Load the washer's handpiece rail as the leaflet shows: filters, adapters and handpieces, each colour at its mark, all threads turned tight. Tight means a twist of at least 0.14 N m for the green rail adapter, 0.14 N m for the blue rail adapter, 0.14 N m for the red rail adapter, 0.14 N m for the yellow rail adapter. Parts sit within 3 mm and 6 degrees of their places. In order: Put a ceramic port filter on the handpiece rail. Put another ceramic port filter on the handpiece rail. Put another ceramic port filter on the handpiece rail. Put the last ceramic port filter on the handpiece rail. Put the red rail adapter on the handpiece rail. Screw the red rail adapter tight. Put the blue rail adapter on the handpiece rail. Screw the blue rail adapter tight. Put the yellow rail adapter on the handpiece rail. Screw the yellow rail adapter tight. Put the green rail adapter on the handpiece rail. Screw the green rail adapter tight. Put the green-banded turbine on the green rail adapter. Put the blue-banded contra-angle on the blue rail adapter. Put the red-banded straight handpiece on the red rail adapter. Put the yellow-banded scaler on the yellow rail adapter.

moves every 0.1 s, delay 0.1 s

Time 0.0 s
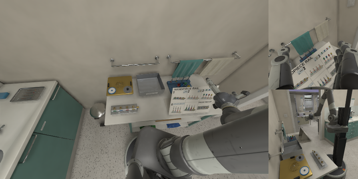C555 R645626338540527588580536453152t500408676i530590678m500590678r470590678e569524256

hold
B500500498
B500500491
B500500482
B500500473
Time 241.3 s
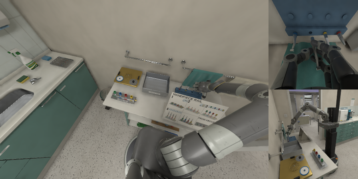C555 R662686386508582557405489529007t500489674i530500675m500519679r470501675e620563278

R469451491
R464455493
R459459495
R453465497
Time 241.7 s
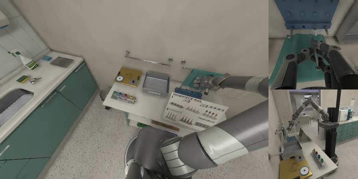C555 R648665382508582557405489529007t500489674i530500675m500519679r470501675e606546272

R449471499
R445477500
R444482500
R442487501
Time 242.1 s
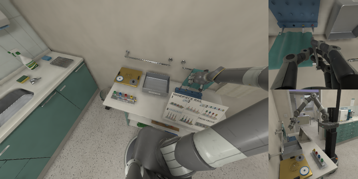C555 R629654381508582557405489529007t500489674i530500675m500519679r470501675e593536270

R442492501
R441496502
R442498502
R446501501
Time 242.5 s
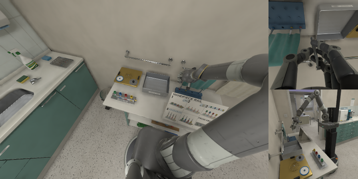C555 R603650382508582557405489529007t500489674i530500675m500519679r470501675e577529270

R450502500
R457503501e477496503
R465503501e482497503
R471503501e484498504
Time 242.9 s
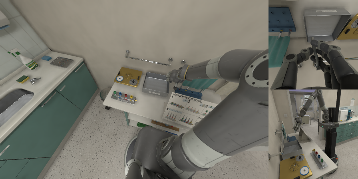C555 R580651382507582557405489529007t500489674i530500675m500519679r470501675e562526272

R472503500e483498503
R472503500e483499504
R472504501e483500504
R473504500e482500504
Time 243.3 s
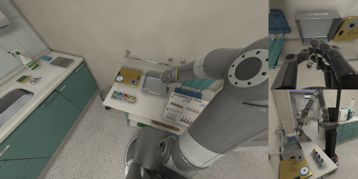C555 R567652382507582557405488529007t500489674i530500675m500519679r470501675e554526274

R473504500499500500500e482500504
R473504500e482501504
R471505500e482502504
R469506500499500500500
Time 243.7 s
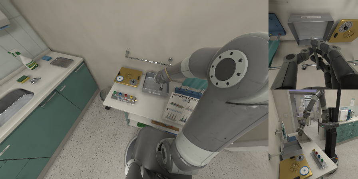C555 R557654382507582556405489529007t500489674i530500675m500519679r470501675e548526275

R468506500
R461508501499500501500e482503507
R450510501498500501500e481505509
R445512500e475507511
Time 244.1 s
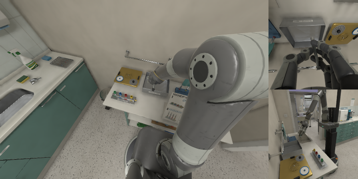C555 R539658383507584555405489529007t500489674i530500675m500519679r470501675e537527279

R442513500498500501500e472508511
R443514499498500501500e473510512
R444515500498499501500e472511511
R444515499498499501500
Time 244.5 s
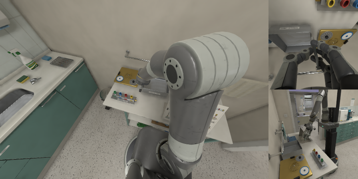C555 R517663382506585552405489529007t500489674i530500675m500519679r470501675e528530282

R443515499498500501500
R444516499498500501500
R444516499498499501500
R444517499498499501500
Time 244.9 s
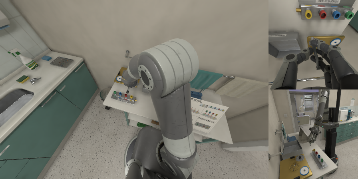C555 R489671382505587549405489529007t500489674i530500675m500519679r470501675e513538289

R445517499498500501500
R447517499
R449517499499499501500
R454516498499499501500
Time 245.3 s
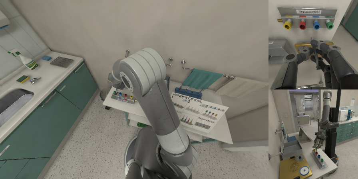C555 R464679381505588547405489530007t500489674i530500675m500519679r470501675e501548294

R462514499499500501500
R472513501
R483513504
R492509503
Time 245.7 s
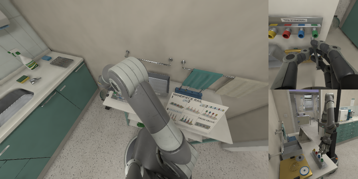C555 R449685382504589545405489530007t500489674i530500675m500519679r470501675e494556298

hold
R500499500
hold
hold
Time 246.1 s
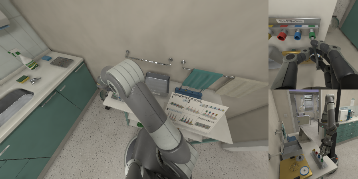C555 R448687382504589545405489529007t500489674i530500675m500519679r470501675e493557298

R501501501500500501500
R502502502501500502500
R503504503501500503500
R503504503501500503500
